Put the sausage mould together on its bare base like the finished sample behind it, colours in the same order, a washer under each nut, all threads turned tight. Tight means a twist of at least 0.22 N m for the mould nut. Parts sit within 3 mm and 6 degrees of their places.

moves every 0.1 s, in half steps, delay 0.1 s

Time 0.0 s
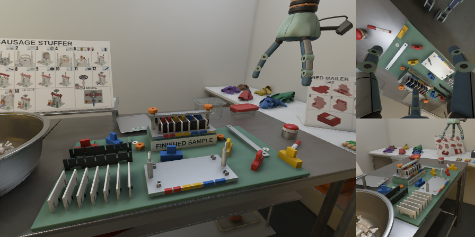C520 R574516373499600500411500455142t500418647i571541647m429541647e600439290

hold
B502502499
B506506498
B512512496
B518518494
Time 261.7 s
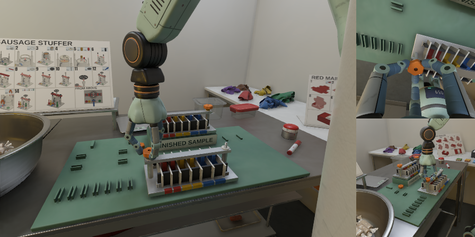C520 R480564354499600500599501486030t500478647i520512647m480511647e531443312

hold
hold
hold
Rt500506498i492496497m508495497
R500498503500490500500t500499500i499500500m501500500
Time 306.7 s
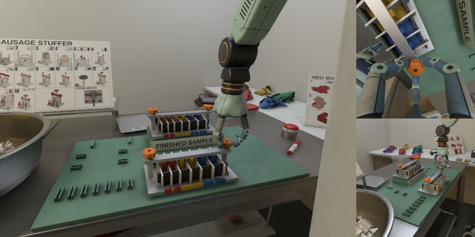C520 R536565370499600501562500578038t500473647i524514646m477514647e548439309

R502500501501382498500
R500500500501384498500
R498500499498384499500
R500500500498382499500
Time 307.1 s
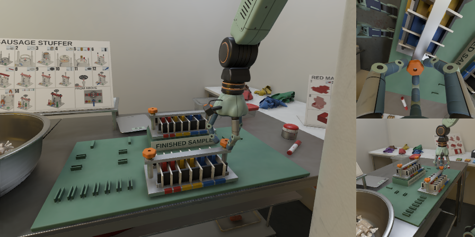C520 R536565370500600501479499598038t500473647i524514646m477514647e548439309

R499500502500382500500
R500500500500384500500
R500500500500382500500
R500500500500382500500
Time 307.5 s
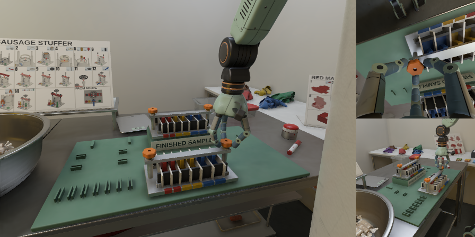C520 R536565370499600501410499544039t500473647i524514646m477514647e548439309

R500500500501384498500
R500500500500382497500
R500500500498382499500
R500500500500384500500
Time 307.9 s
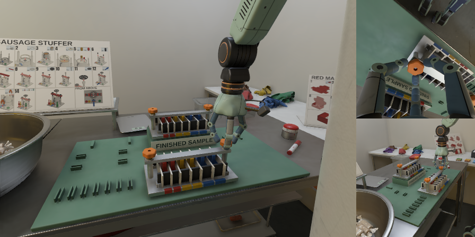C520 R536565370500600500410500457039t500473647i524514646m477514647e548439309

R500500500500384500500
R500500500500384500500
R500500500500392500500
R500500500500432500500
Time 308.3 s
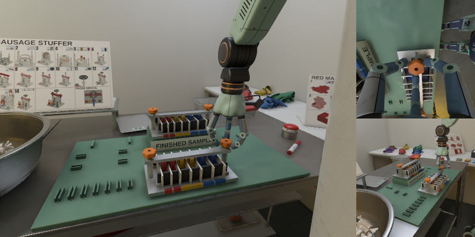C520 R536565370500600500475500403039t500473647i524514646m477514647e548439310

hold
R500500500500496500500
hold
hold
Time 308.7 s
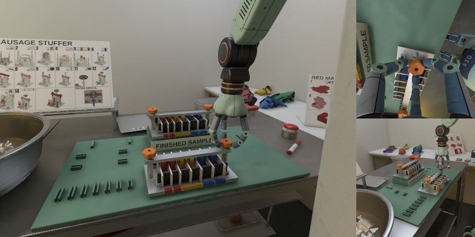C520 R536565370500600500496500400039t500473647i524514646m477514647e548439310

Rt500505500i496498500m505497500
R500500500500502500500
Rt500505500i496497500m505497500
R500500500500510500500t500501499i499499499m502499499
R500500500500550500500t500505498i494496497m507496497
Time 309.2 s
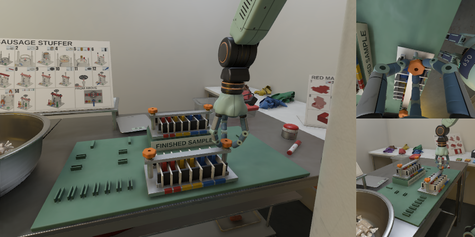C520 R536565370500600500494500400032t500477647i522513647m480512647e548439310

R500500500500592500500t500509496i488494495m512493494
R500500500500612500500t500512495i484493493m514491492
R500500500500618500500m513491493
R500500500500618500500
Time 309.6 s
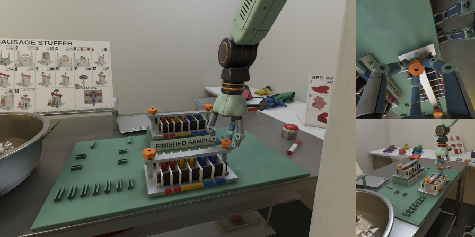C520 R536565370500600500431500427030t500478646i522511646m481512646e548439310

R498500499500616500500i485494494
R498500499500616500500
R498500499502618501500
R498500499502618501500
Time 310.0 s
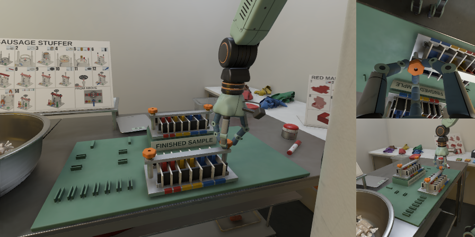C520 R536565370500600500400500507030t500477646i521511646m481511646e548439310

R497500500500618500500
R497500500499618502500
R497500500502618501500
R497500500502618501500
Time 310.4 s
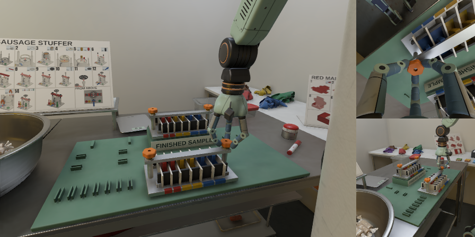C520 R536565370500600501443499582030t500477646i520511646m480510646e548439310

R499500502502618501500
R499500502500616500500
R497500503500618500500
R499500502502618501500
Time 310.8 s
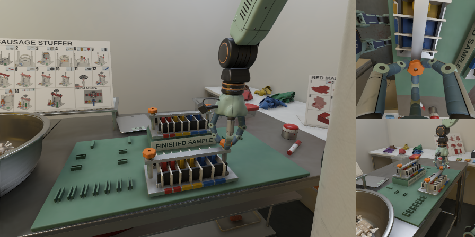C520 R536565369500600501529499596030t500477646i520512646m480511646e548439310

R499500502502618501500i488494495
R499500502502618501500
R499500502502618501500
R499500502500616500500
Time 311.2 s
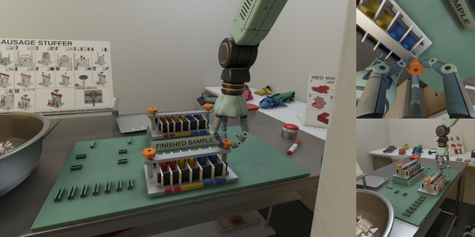C520 R536565369500600501593500538030t500478646i520512646m480511646e548439309

R499500502500618500500
R499500502500618500500
R499500502502616501500
R500500503502618501500
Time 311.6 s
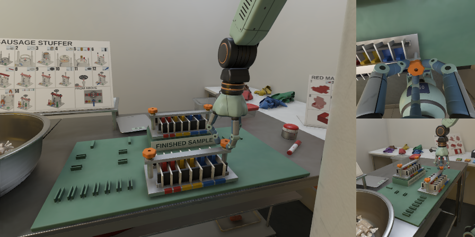C520 R536565370500600501588500452030t500478646i520512646m480511646e548439310

R502500501500610500500
R500500500500568500500
R500500500500524500500
R500500500500504500500t500508497i489494495m512493495
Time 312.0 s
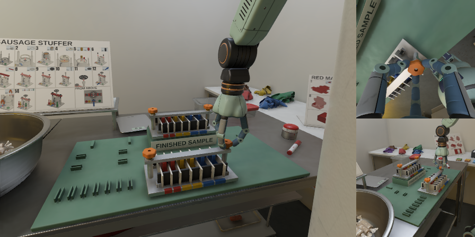C520 R536565370500600501542501409030t500478646i520512646m480511646e548439310

Rt500507497i491495496m510494496
Rt500505498i493496497m507495497
Rt500502499i497499499m503498499
R500500500500492500500t500499500i501500500m499500500
R500500500500450500500t500497500i502502500m497502500
R500500500500406500500i502501500
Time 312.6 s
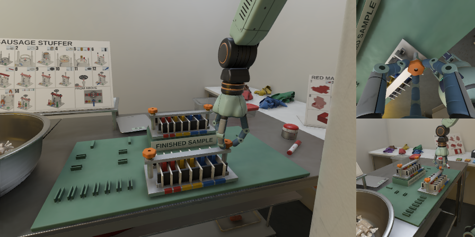C520 R536565370500600501543501410032t500477646i521513647m479512647e548439310

R500500500500388500500
R500500500500384500500
R500500500500382500500t500499500
R500500500501382498500
